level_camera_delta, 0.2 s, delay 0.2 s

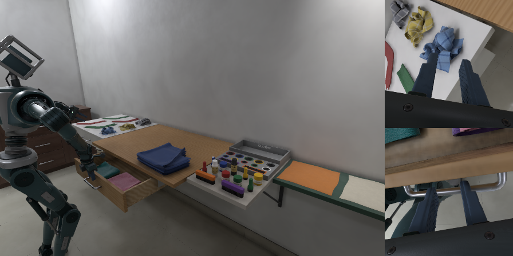R -611 618 1075, -8 96 27, 73 24 -64, 30. L -919 400 1659, 67 58 47, -19 74 -65, 29. Base. Camera 1403, 0 29 96, 100 1 0

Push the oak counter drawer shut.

R505502504501501499500 L500500500 B500500500
